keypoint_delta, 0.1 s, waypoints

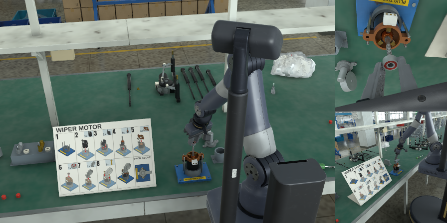R 90 1015 1393, -18 94 29, -84 1 -55, 23. Base. Camera 1200, -1 53 85, 100 2 0

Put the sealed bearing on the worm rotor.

R500513499480500488517499513 B500500500
